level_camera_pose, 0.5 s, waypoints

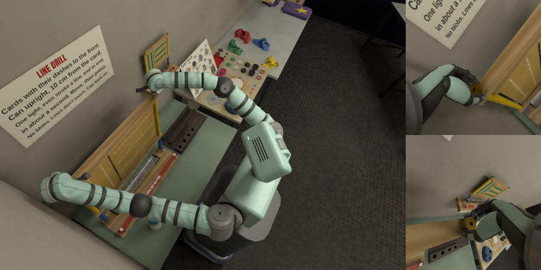R -162 859 793, 1 100 0, -21 0 98, 23, tips 12 22 104, 20 58 105, 5 57 105. L -427 858 299, 0 100 0, 79 0 -62, 23, tips 14 -22 105, 20 -57 105, 5 -59 105. Base. Camera 1481, 8 84 54, 100 -10 0
R460715448501600500479500598023t500500500i500500500m500500500 L393715325500600500579500438023t500500500i500500500m500500500 B500500500

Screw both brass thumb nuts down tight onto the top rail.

R460714448501600500405501532037t500491500i500507500m500508500 L393715325500600500594500535036t500508500i500494500m500493500
